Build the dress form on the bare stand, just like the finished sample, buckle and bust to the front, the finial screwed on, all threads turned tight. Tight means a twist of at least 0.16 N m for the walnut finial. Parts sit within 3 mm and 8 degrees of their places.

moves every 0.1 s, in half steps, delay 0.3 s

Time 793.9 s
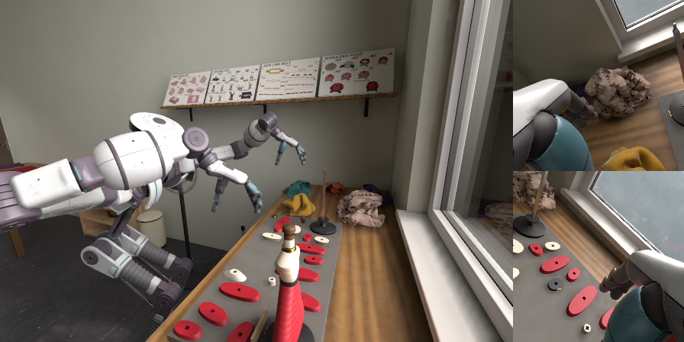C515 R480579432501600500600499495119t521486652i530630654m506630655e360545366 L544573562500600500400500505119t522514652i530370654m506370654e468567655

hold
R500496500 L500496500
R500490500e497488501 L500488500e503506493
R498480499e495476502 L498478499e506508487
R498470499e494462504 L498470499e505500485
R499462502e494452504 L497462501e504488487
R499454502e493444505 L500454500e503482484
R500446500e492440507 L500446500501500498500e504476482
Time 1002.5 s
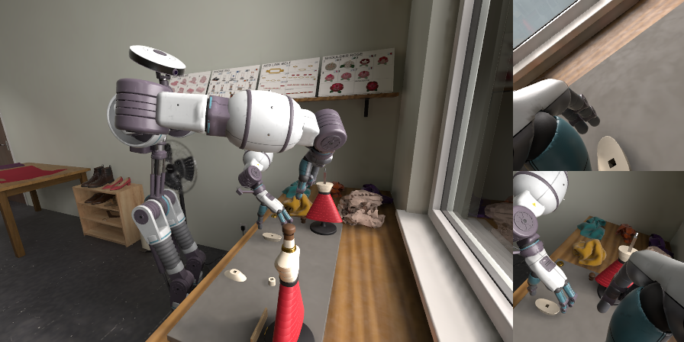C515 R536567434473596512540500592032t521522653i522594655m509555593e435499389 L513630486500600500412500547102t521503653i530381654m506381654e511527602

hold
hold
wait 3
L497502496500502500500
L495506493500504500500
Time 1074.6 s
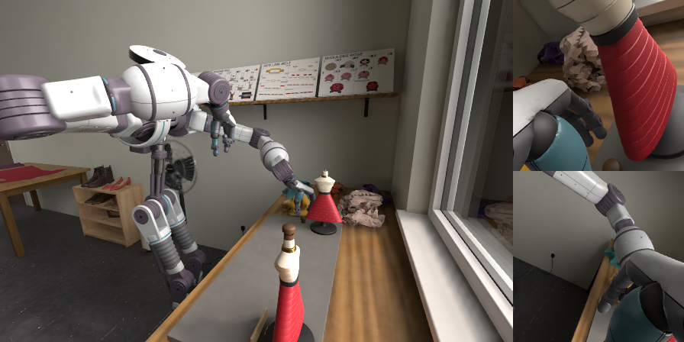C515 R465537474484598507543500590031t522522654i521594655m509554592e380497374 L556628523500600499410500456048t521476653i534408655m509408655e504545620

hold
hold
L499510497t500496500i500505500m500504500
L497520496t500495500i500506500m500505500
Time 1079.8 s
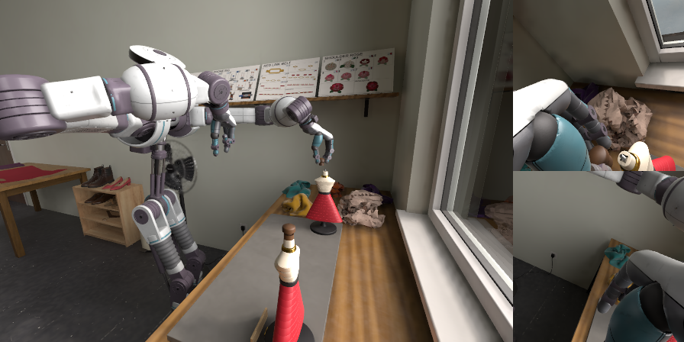C515 R465537474484598507543500590031t522522654i521594655m509554592e380497374 L573559508500600500411500455019t521465653i535426655m508425654e512510606

L508512493
L502514496
L500514500
L500512500e499500502
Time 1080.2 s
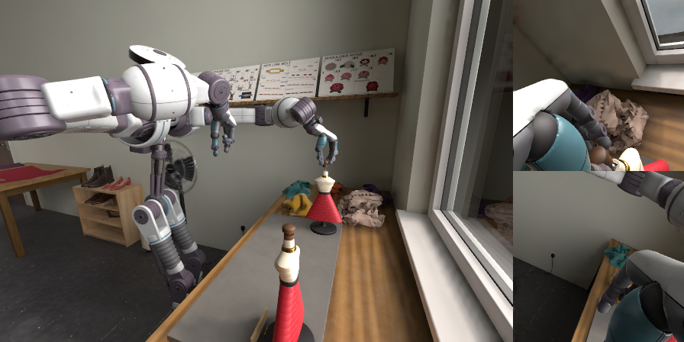C515 R465537474484598507543500590031t522522654i521594655m509554592e380497374 L576560504499600500411500455019t521465653i534427655m508425654e512510601

L500512500
L500510500
L499510502
hold
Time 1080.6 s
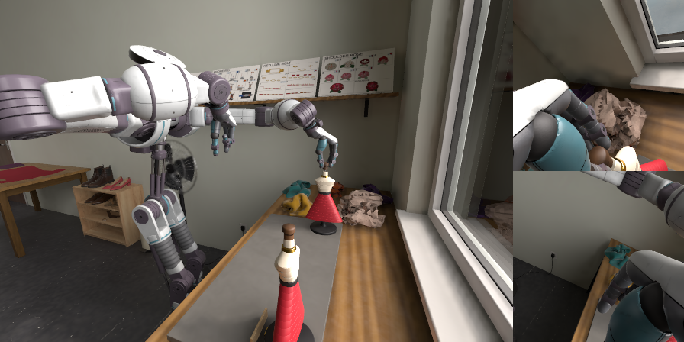C515 R465537474484598507543500590031t522522654i521594655m509554592e380497374 L576563504500600500411499455019t521465653i534427655m508425654e512512601

L502508501
hold
R503502499t500502500i501497500 L502508501500508500500t503479494i498512496m500507497
R511508501501498498500t500505500i501493500 L502508501500542500500t504468489i497518493m500512495
R522518504499494497500t500505500 L502508501500580500500t505465487i497519492m500513494e495498584
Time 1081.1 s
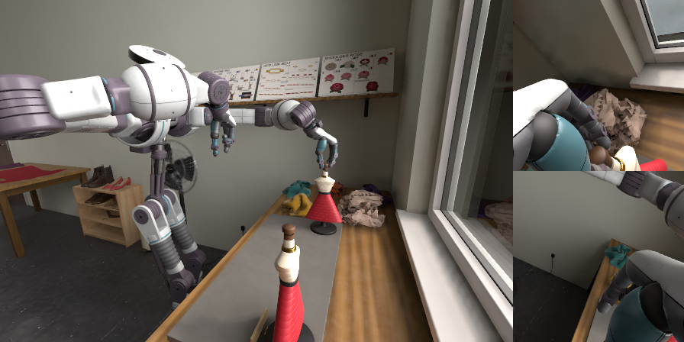C515 R465537474484598507543500590031t522522654i521594655m509554592e380497374 L575563504500600500411500455019t521465653i534427655m508425654e512512601

R538534509496490494500t499505500i500494500 L501508503500602500500i496519492m499514494e490500599
R553548514495484491500t499505500i500494500 L501508503498606499500e487506596
R564558515495480487500t500505500i501494500 L501508503497602501500e485510582
R568564515495476487500t500505500i501493500 L503508504497596501500e487500565
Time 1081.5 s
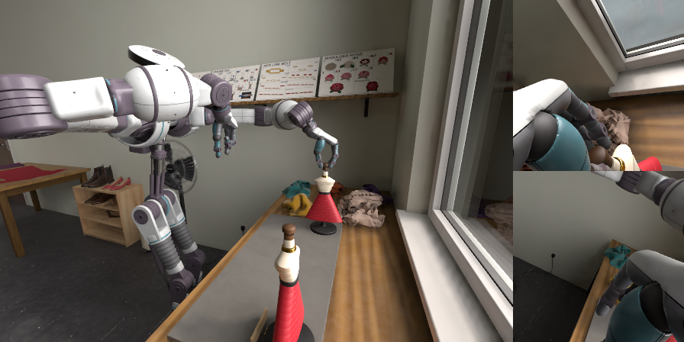C515 R468539474485599507540500592024t522527654i522587655m509554592e382497374 L575563504500600501401500489018t521464653i535427655m509425654e512511609

R566562514496474485500t500506500i501494500 L503506504497588501500e489502546
R560558513497474483500t500506500i501494500e566490514 L503506504497582501500
R557556511497476483500t500506500i501494500e561492516 L504506502497578501500
R554550512499476484500t500506500i500494500 L505506503497576501500
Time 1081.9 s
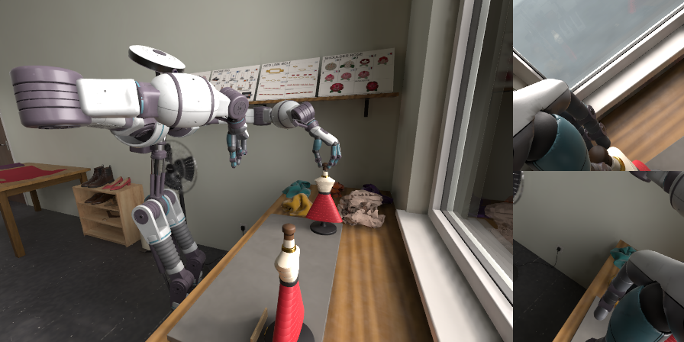C515 R481551477493600502526500597014t521532654i523580655m509554592e395493376 L575563504500600501417500556018t521464653i533426655m508425654e510511624

R552550512499476484500t500506500i500494500 L505506503497574501500
R550550511499476484500t500506500i501494500 L505506503499574502500
R550550511501474485500t500506500i501493500 L504506502499578502500e510522447
R555552511501474483500t500506500 L506504501499584502500e513508431
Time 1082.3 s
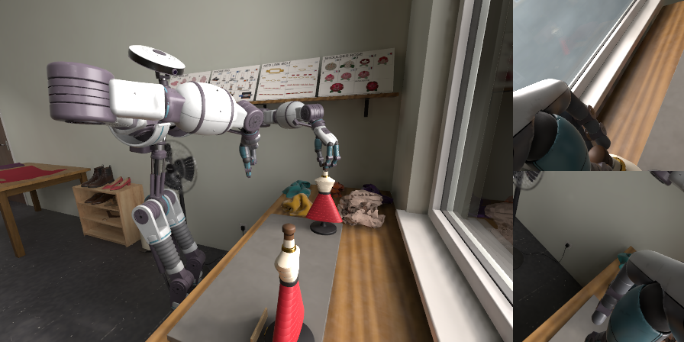C515 R492562480503600500509500600003t521540654i524572655m509554592e409492379 L575564504501600500457500591018t522464653i534426655m508426654e509514626

R557556511502472481500t500506499 L506504501500590500500t502467487i497521491
R558558512503470479500i500496499 L506504501500596500500
R561558511505468480500t501514495i502485495m500500498e553526523 L504504500500598500500e507482359
R559558511504470482500t501512496i502487496m500499496 L504504497502596501500
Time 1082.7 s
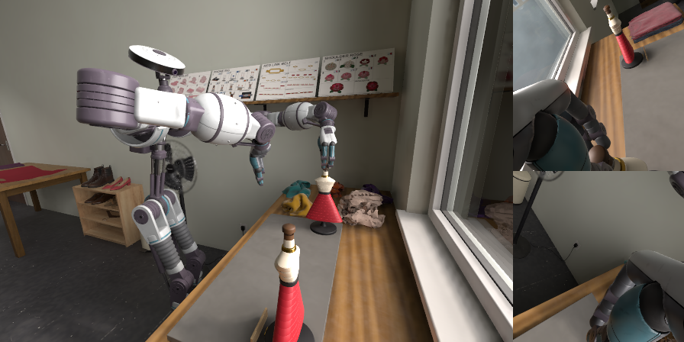C515 R504573482514599502490500600000t522547654i525566655m509554592e420495382 L575564504500600500512500599017t522464653i534426655m508426654e510518617

R557556511506470483500t500504499i500497499 L505502498503588499500
R558560512507470481500t500502499i500501500m500500496 L501504498504558500500
R564564510509468480500i500502500m500501498 L501502498504526500500
R569564513509466480500m500501501
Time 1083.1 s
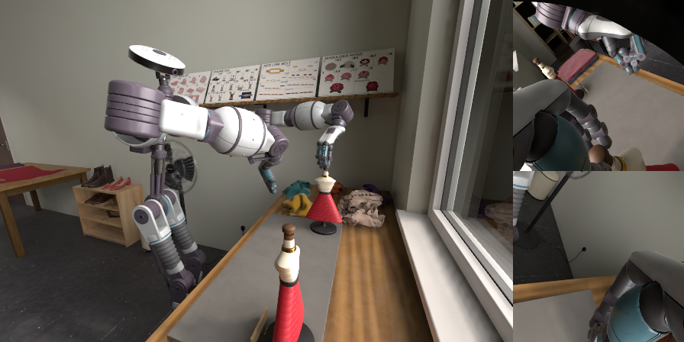C515 R516584485526596509469500595000t521549653i525563655m509554590e431500387 L576564504500600498571501571017t522463653i536426655m508425654e512516592

R570566516509466480500i500501500m500500503
R573568515511466481500
R574572511513466482500 L503502499
R578574513515466483500
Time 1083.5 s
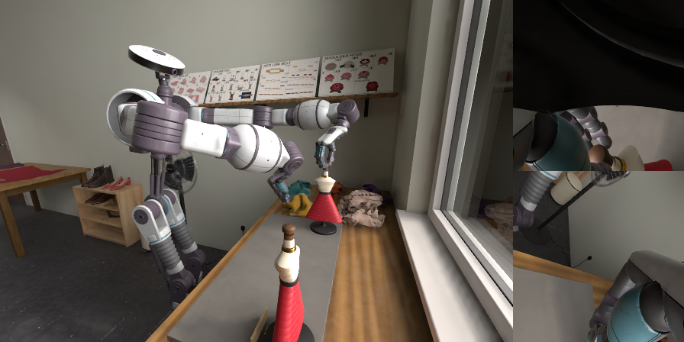C515 R527595487533592520450499587000t521547653i525563655m509554587e441511393 L575564504500600499583501556017t522463653i536427655m508425654e510513578

R582576515514466485500
R587578517514468485500e575568589
R590580516513470486500e577566603
R582574515511474490500
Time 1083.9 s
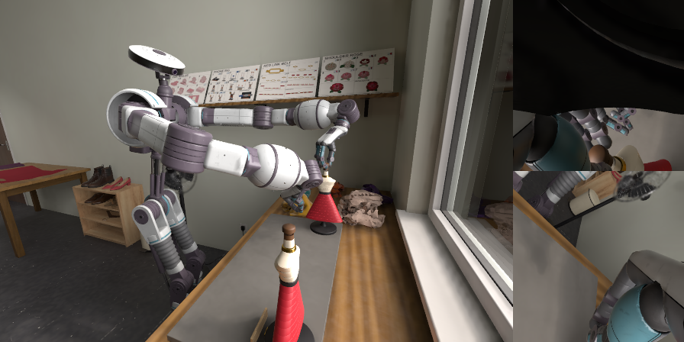C515 R545611491537584540428499569000t521547653i526563654m509554590e453525403 L575564504500600500583500556017t522463653i536427655m508425654e510513577

R566564514509480491500
R548546510505488494500t500503499i500502501
R532532507502492496500
R518522504
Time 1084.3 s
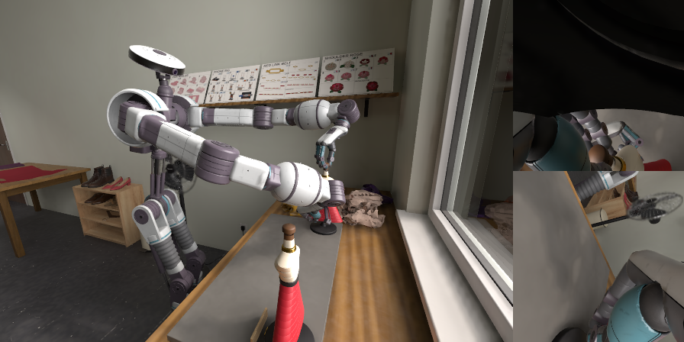C515 R561626495533576556415498552000t521547653i526563654m509554590e468539424 L575564504500600500583500556017t522463653i536427655m508425654e510513577

R508520502t500504498i500499499m500500499
R501520498498502499500m500500498
R501516498t500504499i501500500m500500497 Lt502468488i494522491
R500514500
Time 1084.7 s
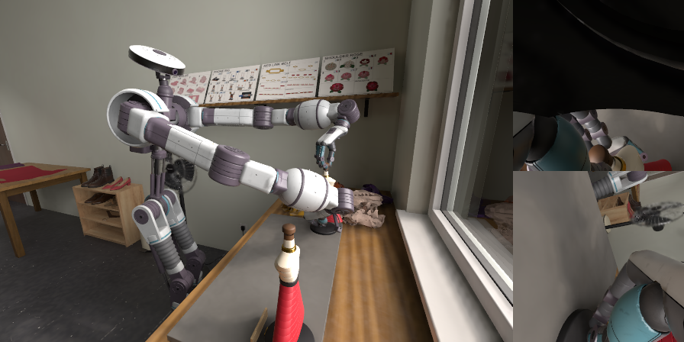C515 R567632497531574559412499547000t521547653i526564655m509554590e475546438 L575564504500600500583500556017t522463653i536427655m508425654e510513577

R500514500t501509498i501497499
R500518500t502519494i502486494m500500499
R501518498t503526490i503480490m500500498 L505502498
R501518498t503523492i503482492m500500497
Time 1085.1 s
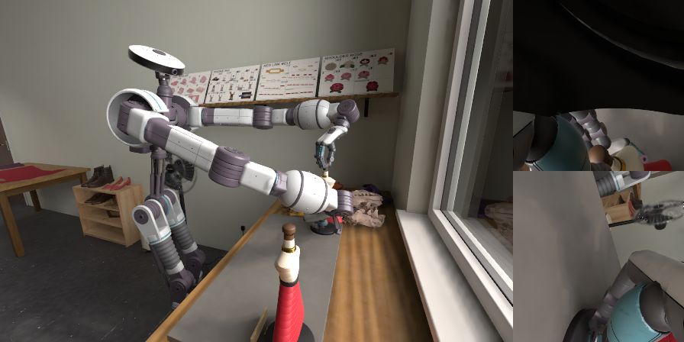C515 R567634496532574559412500548000t521547653i526563655m509554587e475547439 L575564504500600500583500556017t521463653i534426655m508425654e510513577

Rt503519494i502486494
Rt506534484i507468483m500501497
Rt506534484m500500497
Ri507467483m500500497 Lt502474491i496518493m500511495
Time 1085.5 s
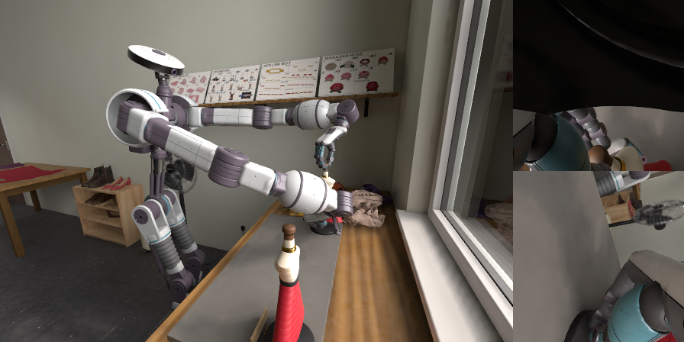C515 R567634496532574559412499548000t519550652i525563655m509554584e475547440 L575564504500600500583500556017t521463653i534426655m508425654e510513577

Rt507533485m500501497 L506502496500498500500t501490498i499507498m500504499
Lt500501500i500499500m500499500
Rt506528488i506473487m500501497 L507502499500498500500
Rt505520491i504481491m500501497 L507502499500498500500m500499500
Rt504513495i503488495m500501497 L505502498500494500500t500500499i499500500
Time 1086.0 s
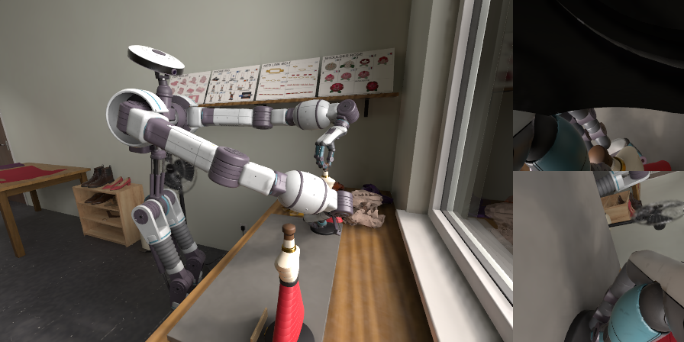C515 R567634496532574559412499548000t518551652i525563654m509555581e475547440 L575564504500600500583500556018t521464653i534426655m508425654e510513577

Rt503505497i502496498m500501497 L505502498500488500500t500502500i500498500m500498500
Rt502500499i502501500m500500499 L506502501500460500500t500505500i500492499m500493500e510512578
Rm500499503 L504502500500426500500t500509500i500487499m501490500
Rt501501499m500498506 L503500504500406500500t500507500i499489499m501491500
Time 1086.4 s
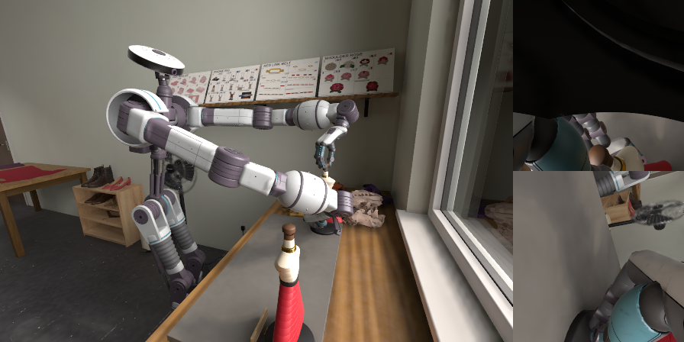C515 R567634496532574559412499548000t519551652i525563655m509557577e475547440 L575564504500600500581500559022t521466653i534424655m508423654e510513578

Rm500498507 L503498504497400501500t500502500i499495500e497508651
Rt501501500m500499505 L503498499496404500500
Rm500500503 L502500496496410500500e489480612
Rm500500502 L502504496496418500500i500501500
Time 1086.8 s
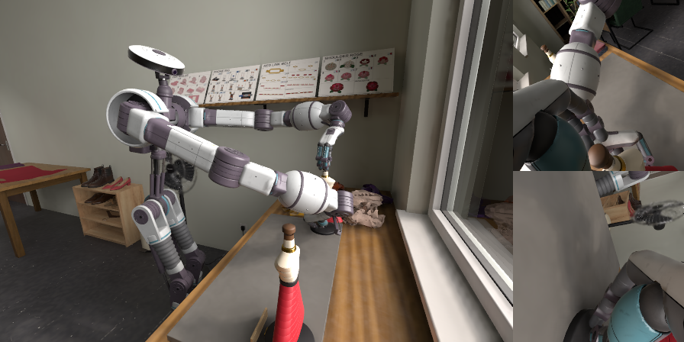C515 R567633496532574560412499548000t519549652i526565655m509556579e475547440 L575565504500600502549498587040t521474653i534412654m509414654e512517599

L504502500496422498500
Rm500500501 L504500500496426498500e489458550
L503500499496428498500e493464534
L503502499498428499500e496488518
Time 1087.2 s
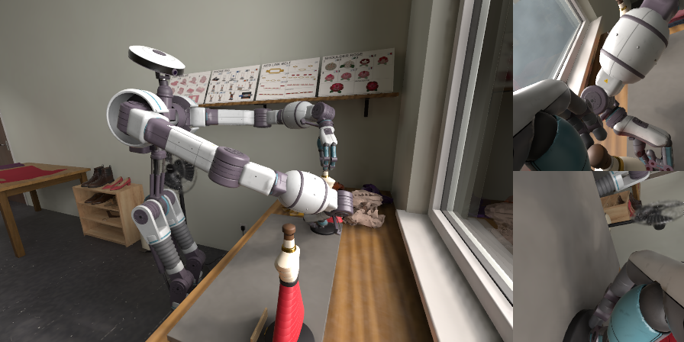C515 R567633496532574560412499548000t519548652i526564654m509555584e475547439 L575564504499600502487498599041t521473653i533411654m509412654e510514620

L503506499500426500500
Rt501502499 L505504498501426498500
L505500498501422498500
L504502497501414498500
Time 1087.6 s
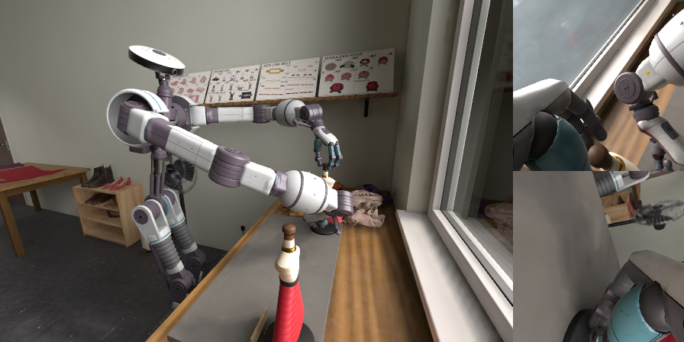C515 R567633496532574559412499548000t519549652i526565654m509555585e476547439 L575564504499600500440500580041t521473653i533412654m509412654e509508627

Rt501502500i500499500 L504502497503404499500e511484434
L504502495503396499500
L506502496503390499500e513488393
L504504495504386500500
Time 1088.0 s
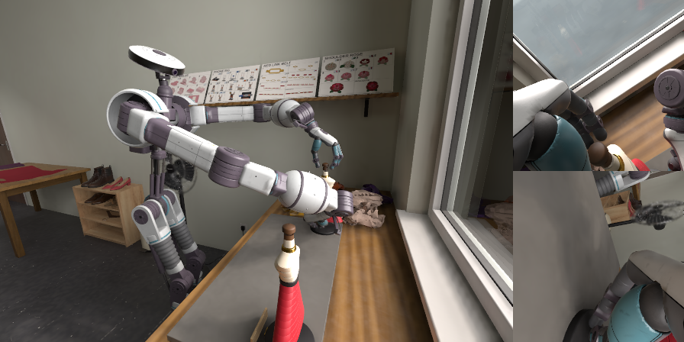C515 R567633496532574559412499548000t519549651i526565655m509555585e476547439 L575564504499600499407500536041t521473653i533412654m509412654e510506623

L505500498506384501500
L504502497506386501500e498486364
L503504499506386501500e488448362
L504498497506386501500e479428359
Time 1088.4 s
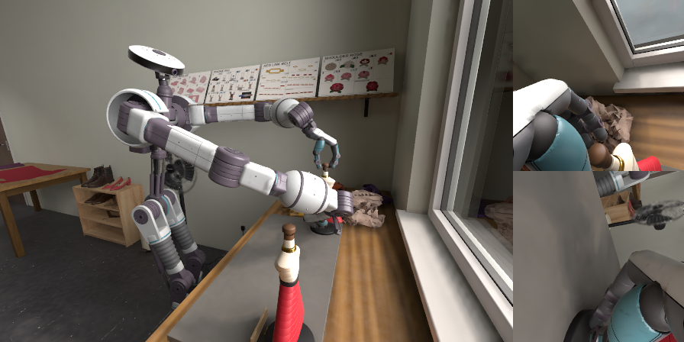C515 R567634496532574559412499548000t519549652i526564655m509555585e475547439 L575564504500600497407499463041t521473653i533412654m509412654e512504605

L504496497504390500500e475466366
L504496497504424500500
hold
L504502502502494501500
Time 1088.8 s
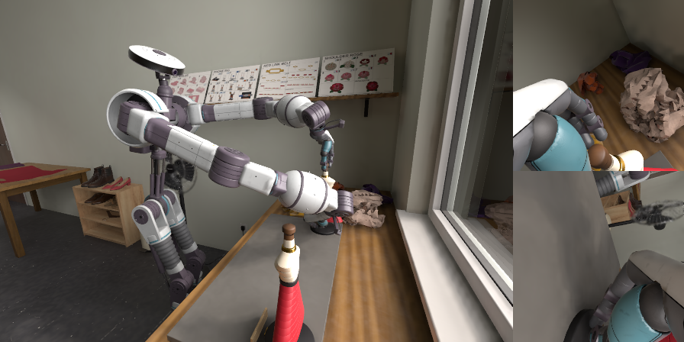C515 R567634496532574559412499548000t519549652i526565655m509555585e475547439 L575565504500600498462498407041t521473653i533412654m509412654e510498579

hold
hold
hold
hold
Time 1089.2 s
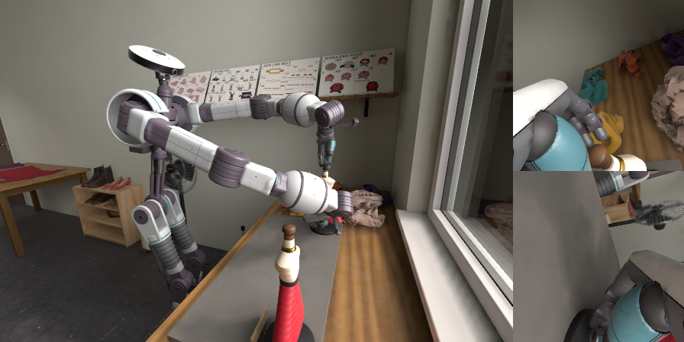C515 R567634496532574559412499548000t519549652i526565655m509555585e475547439 L575564504500600500495500400041t521473653i533412654m509412654e508498568

L507504499
L509504500
hold
hold
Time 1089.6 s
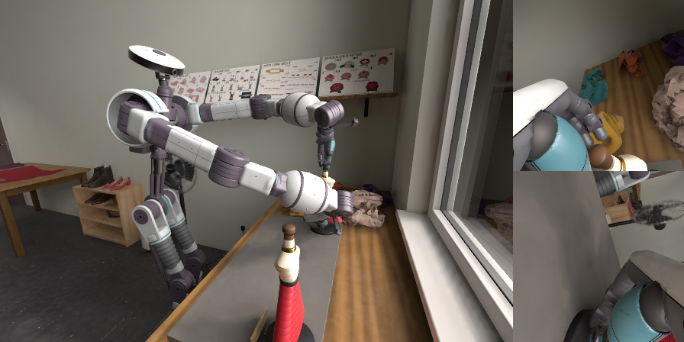C515 R567634496532574559412499548000t519549652i526565655m509555585e475547439 L575564504500600500495500400041t521473653i533412654m509412654e508498568

hold
L504502497t500498500i500502500m500502500
L501500498t500496500i500504500m500505500
L501500498i500504500
Lt500497500i500504500m500505500
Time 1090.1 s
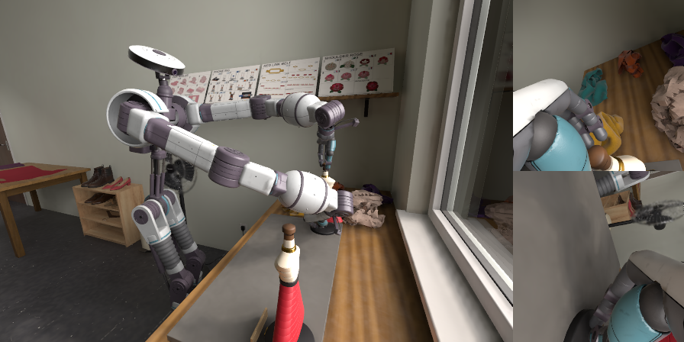C515 R567634496532574559412499548000t519549652i526565655m509555585e475547439 L576564504500600500495500400041t521473653i533412654m509412654e508498567

Lt500497500i500504500m500505500
Lt500497500i500504500m500505500
Lt500497500i500504500m500505500
Lt500497500i500504500m500505500
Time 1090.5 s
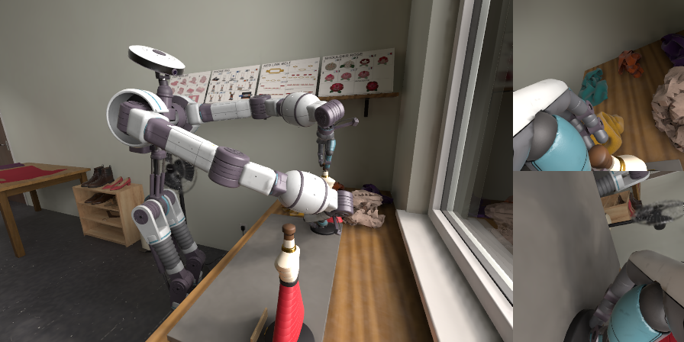C515 R567634496532574559412499548000t519549652i526565655m509555585e475547439 L575564504500600500495500400032t521469653i533416654m509417654e508498567

Lt500497500i500504500m500499500
Lt500496500i500504500
Lt500501500i500499500m500502499
Lt501489497i499505498m500508497
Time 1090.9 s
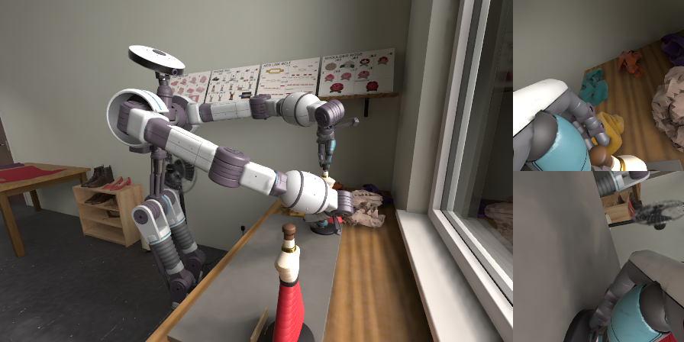C515 R567634496532574559412499548000t519549652i526565655m509555585e475547439 L575564504500600500495500400024t521466653i533421654m509422655e508498567

Lt502478493i498511496m499513495
L504504497500508500500t502477493i498512496
L505502498500544500500m499512496e505460540
L504502500500586500500t502478493e510436580
L504504502499610502500t503475492i498513496m500514495
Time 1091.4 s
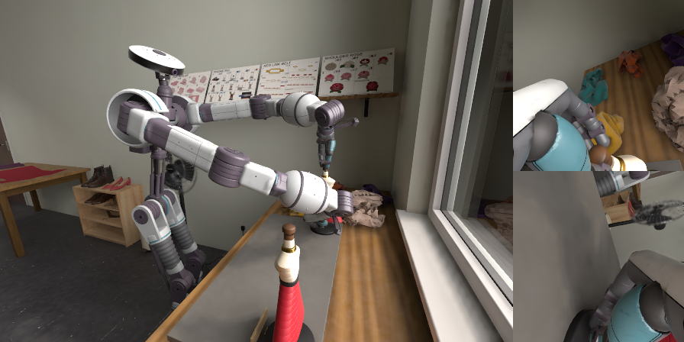C515 R567634496532574559412499548000t519549652i526565655m509555585e475547439 L575564504500600500495500400019t522463652i533424654m509423654e508498567

L504504502499616502500t503471489i498514495m500515493
L504504502497616501500t503469488i498515495m499516493
L504504500497616501500
Ri501500500 L504504500497614501500e497494627
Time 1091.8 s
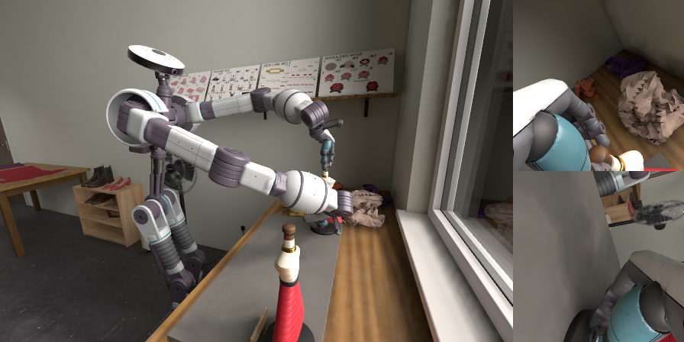C515 R567634496532574559412500548000t519549652i526564655m509555585e475547440 L575564504500600501439500420018t522462653i533424654m509424654e510489580

L504504502497614501500
L504504502497606501500e492512605
L506504501495596502500
L506504501495586502500e491522565
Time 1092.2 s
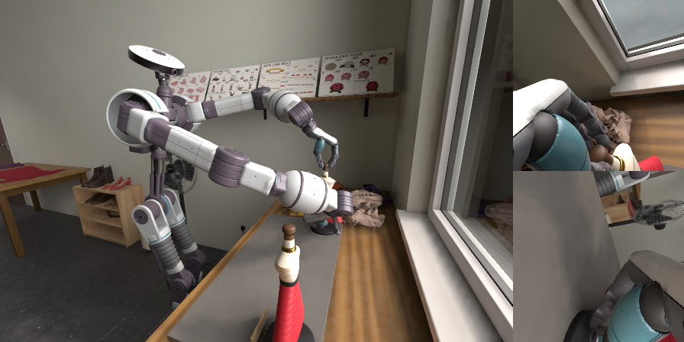C515 R567634496532574559412500548000t519549652i526564655m509555585e475547440 L575563503500600502401500489017t522462652i534424654m508424654e510486604

L506504501496576503500
Rt501502499 L505504498496570503500
L505504498496568503500
L505504498497568501500e504544511
